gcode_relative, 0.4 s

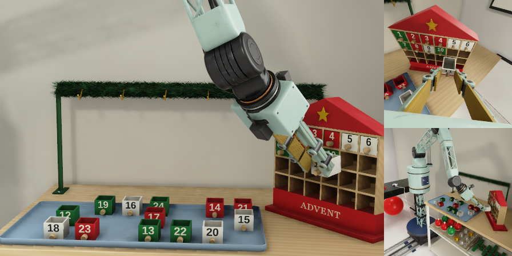R 1013 -75 180, 54 51 -66, 68 -74 -1, 43. Base. Camera 796 -1362 448, -4 99 -15, 100 4 1

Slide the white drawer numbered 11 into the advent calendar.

G91 G1 X24.8 Y15.7 Z-1.7 A0.3 B0.0 C-0.3 S33.1
